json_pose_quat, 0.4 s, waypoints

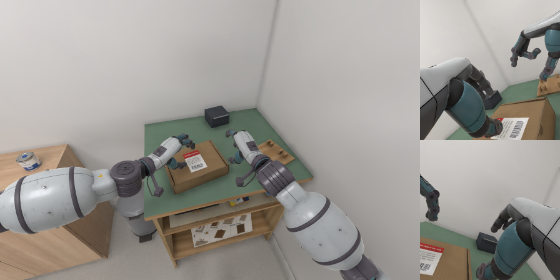R 649 -112 1033, 62 31 -72, 74 7 67, 53, tips 21 8 153, 21 108 155, 8 54 93. L 632 63 1017, 50 -45 -74, -63 39 -67, 55, tips 22 -17 154, 30 -93 155, 6 -93 155. Base. Head -3 42. Camera 124 -4 1547, 74 -4 -67, -5 -100 0
{"right": {"position": [0.649, -0.112, 1.033], "rotation": [0.151, 0.588, 0.717, 0.343], "gripper": 0.053, "thumb": [0.021, 0.008, 0.153], "index": [0.021, 0.108, 0.155], "middle": [0.008, 0.054, 0.093]}, "left": {"position": [0.632, 0.063, 1.017], "rotation": [0.127, -0.434, 0.825, -0.338], "gripper": 0.055, "thumb": [0.022, -0.017, 0.154], "index": [0.030, -0.093, 0.155], "middle": [0.006, -0.093, 0.155]}, "base": [0.000, 0.000, 0.000], "head": [-0.051, 0.732]}

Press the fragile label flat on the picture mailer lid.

{"right": {"position": [0.649, -0.112, 1.032], "rotation": [0.151, 0.588, 0.717, 0.342], "gripper": 0.052}, "left": {"position": [0.610, 0.119, 1.048], "rotation": [0.125, -0.434, 0.826, -0.338], "gripper": 0.050, "thumb": [0.022, -0.023, 0.153], "middle": [0.006, -0.093, 0.154]}}
